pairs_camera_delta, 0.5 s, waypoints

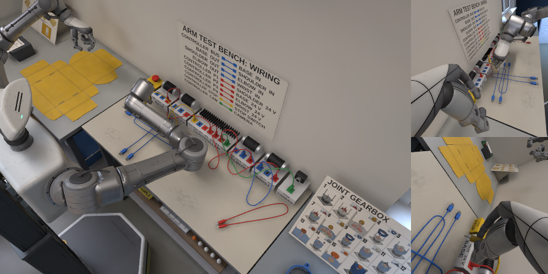R -275 -174 1517, 30 30 90, -72 -55 42, 0, tips 18 40 121, 19 61 122, 7 49 68, -11 47 60. L -553 -399 1486, -1 85 53, -100 -1 1, 10, tips 17 -32 122, 18 -70 124, 7 -47 80, -11 -43 71. Base. Camera 2058, 0 -61 -79

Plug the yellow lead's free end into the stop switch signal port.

R: position x=-39 y=-114 z=+121 rotation rx=+24.8 ry=+9.1 rz=-19.8 thumb thumb_x=+4 thumb_y=+31 thumb_z=-17 index index_x=+6 index_y=-28 index_z=-19 middle middle_x=+0 middle_y=+0 middle_z=+0 ring ring_x=+0 ring_y=+0 ring_z=+0 | L: position x=+0 y=+0 z=+0 grip=+1 thumb thumb_x=+0 thumb_y=+0 thumb_z=+1 index index_x=+0 index_y=+0 index_z=+0 middle middle_x=-1 middle_y=+0 middle_z=+1 ring ring_x=+0 ring_y=+0 ring_z=+0 | base forward=+0 left=+0 turn_left=+0.0
